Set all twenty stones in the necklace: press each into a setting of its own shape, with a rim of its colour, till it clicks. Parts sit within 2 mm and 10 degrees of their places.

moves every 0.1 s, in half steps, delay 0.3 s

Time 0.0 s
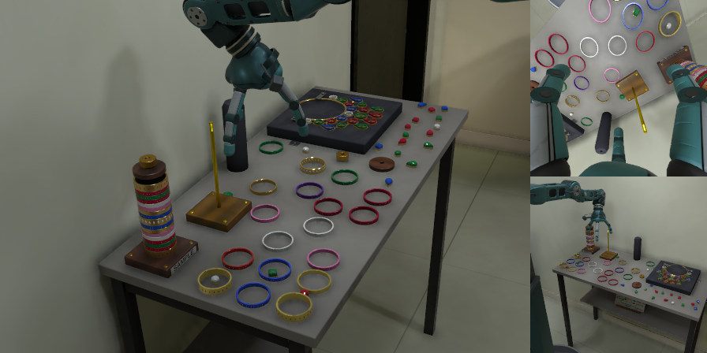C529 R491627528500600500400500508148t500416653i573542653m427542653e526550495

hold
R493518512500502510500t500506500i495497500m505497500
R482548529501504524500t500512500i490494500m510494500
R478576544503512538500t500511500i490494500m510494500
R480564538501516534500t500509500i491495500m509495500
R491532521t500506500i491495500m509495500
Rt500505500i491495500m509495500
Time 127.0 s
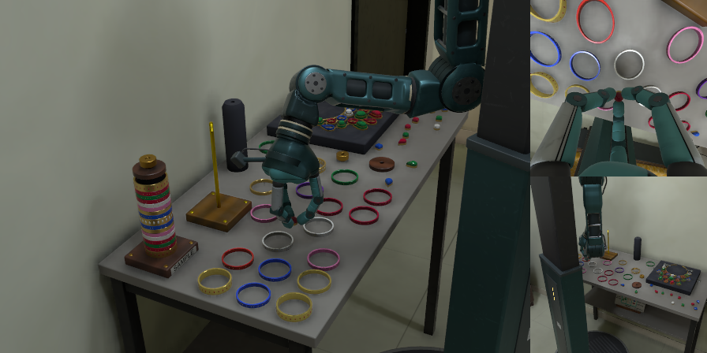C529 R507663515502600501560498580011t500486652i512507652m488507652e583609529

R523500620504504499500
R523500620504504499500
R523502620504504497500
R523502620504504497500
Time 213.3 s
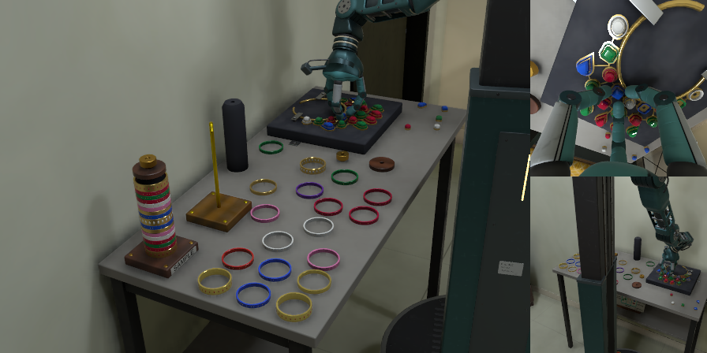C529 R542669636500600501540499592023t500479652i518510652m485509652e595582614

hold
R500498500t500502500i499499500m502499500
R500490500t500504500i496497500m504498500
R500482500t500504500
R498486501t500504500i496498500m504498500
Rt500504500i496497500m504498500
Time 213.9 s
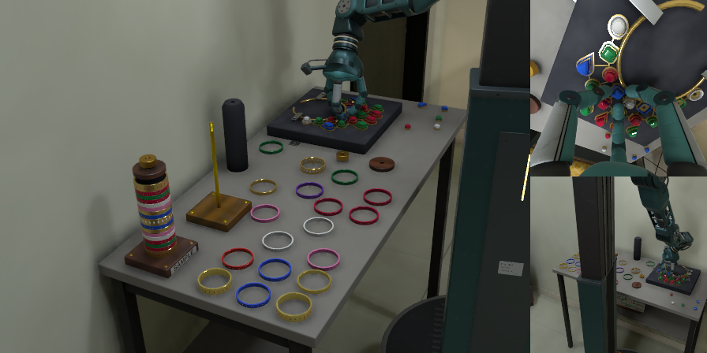C529 R542668636500600501540499592024t500480652i518510652m483510652e596582614

Rt500504500i496497500m504498500
R499502498t500504500i496497500m504497500
Rt500504500i495497500m504497500
R500504500t500504500i495497500m505497500
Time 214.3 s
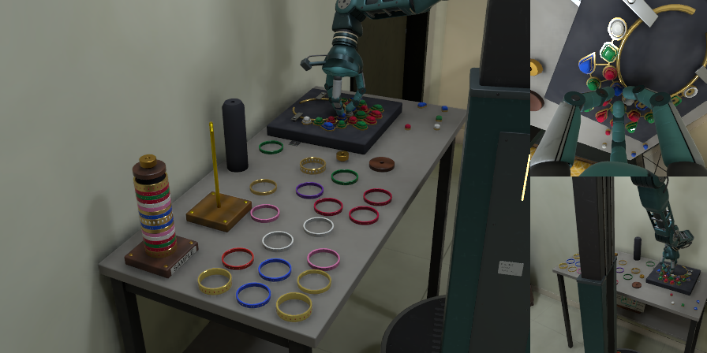C529 R542666636500600501540499592013t500485652i513507653m487507653e596583614

R502510499t500504500i495497500m505497500
R504516499t500504501i496497500m505497500
R503520498t500505500i499499499m501499499
R505526497t500505497i491495495m509495495
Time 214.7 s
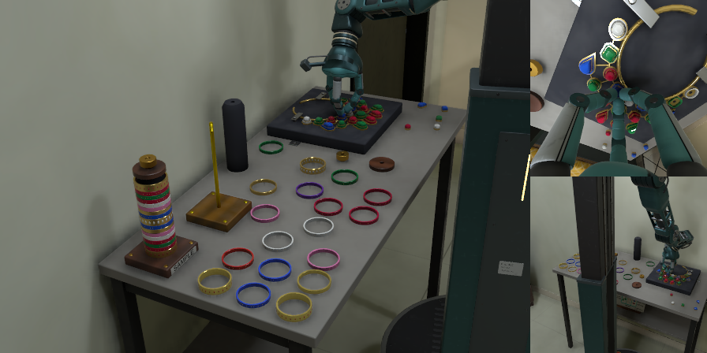C529 R542667636500600501540499592002t500490652i508504653m492505653e596582614

R507530495t500505496i491495494m509495494
R507534495
hold
hold
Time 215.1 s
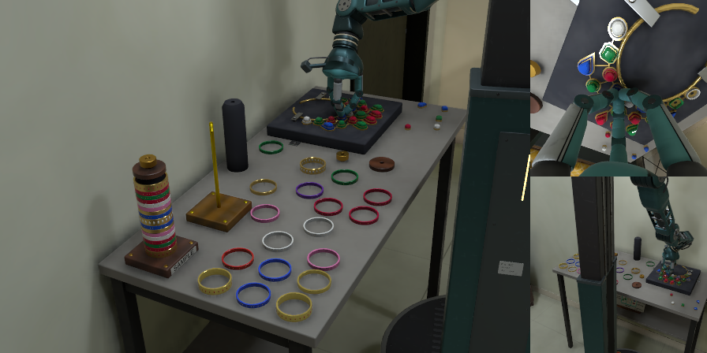C529 R542667636499600501540500592001t500491653i508504653m492505653e595581615

hold
R503508498t500503498i493496496m508496496
R503484501499496498500t500495500i501501499m499501499
R519470506502482503500t500486501i511507500m488507500
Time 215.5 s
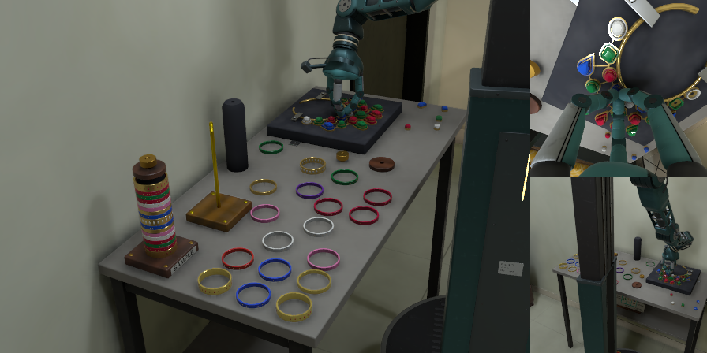C529 R542668636499600501540499592002t500491652i508505653m492505652e595581615

R542466512508466512500t500483501i516509501m484509501
R575480517514452513500
R595490525518444512500i507504500
R601496530524434510500
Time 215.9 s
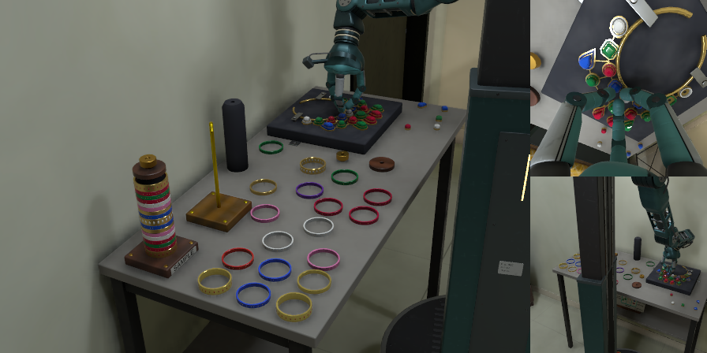C529 R545663638496600503528498596022t500479652i516509652m484509652e601586611

R599498531532426507500
R599498531537424501500
R603498529540426494500
R603498529535430483500
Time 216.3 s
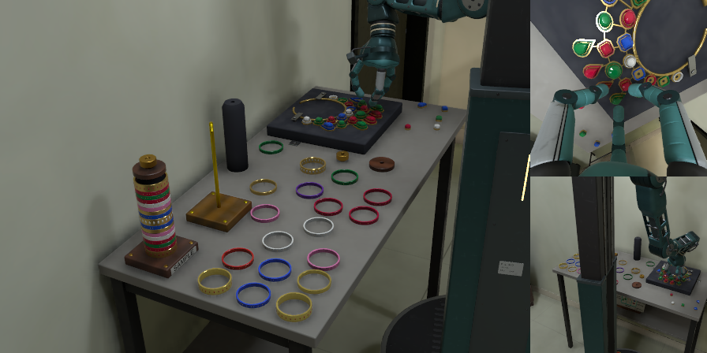C529 R565661644483597515482482597036t500474652i523513652m477513653e616593603

R601500530525432473500
R599502534512432465500
R595506536499434460500
R595512539487440463500
